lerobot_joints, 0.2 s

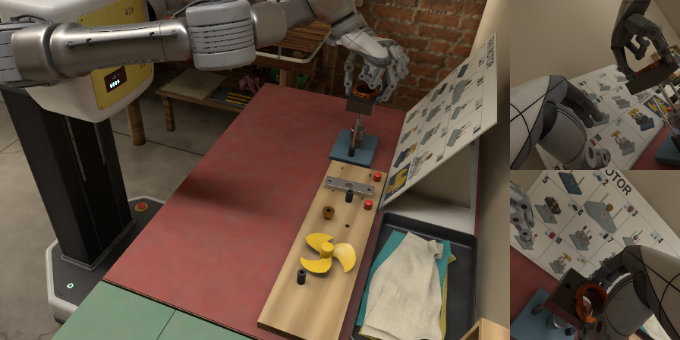R joints 104 15 -85 86 66 -85 93, 662 167 163, 0 -11 -99, 100 -1 0, 51, tips 13 17 134, 26 84 135, 7 84 135, -11 47 60. L joints 26 68 -18 102 124 -27 -43, 690 326 119, 44 -58 -69, -55 43 -72, 39, tips 14 -23 134, 25 -79 136, 7 -79 135, -11 -80 132. Torso joints 563. Base. Camera 785 -778 677, -30 72 -63, 92 39 1
{"right_j1.pos": 103.6, "right_j2.pos": 15.2, "right_j3.pos": -84.9, "right_j4.pos": 85.9, "right_j5.pos": 66.3, "right_j6.pos": -85.2, "right_j7.pos": 93.1, "right_grip.pos": 49, "right_thumb_x.pos": 13.0, "right_thumb_y.pos": 16.8, "right_thumb_z.pos": 134.0, "right_index_x.pos": 26.1, "right_index_y.pos": 84.0, "right_index_z.pos": 135.3, "right_middle_x.pos": 7.4, "right_middle_y.pos": 84.4, "right_middle_z.pos": 135.4, "right_ring_x.pos": -10.8, "right_ring_y.pos": 46.7, "right_ring_z.pos": 60.3, "left_j1.pos": 25.8, "left_j2.pos": 68.4, "left_j3.pos": -18.1, "left_j4.pos": 101.9, "left_j5.pos": 124.3, "left_j6.pos": -27.1, "left_j7.pos": -43.2, "left_grip.pos": 38, "left_thumb_x.pos": 14.1, "left_thumb_y.pos": -23.1, "left_thumb_z.pos": 134.2, "left_index_x.pos": 25.1, "left_index_y.pos": -78.9, "left_index_z.pos": 135.6, "left_middle_x.pos": 6.8, "left_middle_y.pos": -78.6, "left_middle_z.pos": 135.3, "left_ring_x.pos": -11.3, "left_ring_y.pos": -79.6, "left_ring_z.pos": 131.6, "t1.pos": 563.1, "forward.pos": 0.0, "left.pos": 0.0, "turn_left.pos": 0.0}

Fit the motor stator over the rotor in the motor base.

{"right_j1.pos": 103.0, "right_j2.pos": 15.2, "right_j3.pos": -85.7, "right_j4.pos": 86.4, "right_j5.pos": 65.5, "right_j6.pos": -84.4, "right_j7.pos": 93.9, "right_grip.pos": 35, "right_thumb_x.pos": 19.0, "right_thumb_y.pos": 65.8, "right_thumb_z.pos": 116.0, "right_index_x.pos": 23.4, "right_index_y.pos": 58.4, "right_index_z.pos": 129.3, "right_middle_x.pos": 6.1, "right_middle_y.pos": 58.6, "right_middle_z.pos": 127.0, "right_ring_x.pos": -10.8, "right_ring_y.pos": 46.8, "right_ring_z.pos": 60.4, "left_j1.pos": 25.7, "left_j2.pos": 68.4, "left_j3.pos": -18.0, "left_j4.pos": 101.9, "left_j5.pos": 124.4, "left_j6.pos": -27.1, "left_j7.pos": -43.3, "left_grip.pos": 38, "left_thumb_x.pos": 14.4, "left_thumb_y.pos": -23.4, "left_thumb_z.pos": 134.2, "left_index_x.pos": 25.1, "left_index_y.pos": -78.9, "left_index_z.pos": 135.6, "left_middle_x.pos": 6.7, "left_middle_y.pos": -78.8, "left_middle_z.pos": 135.3, "left_ring_x.pos": -11.2, "left_ring_y.pos": -79.6, "left_ring_z.pos": 131.6, "t1.pos": 563.6, "forward.pos": 0.0, "left.pos": 0.1, "turn_left.pos": 0.0}
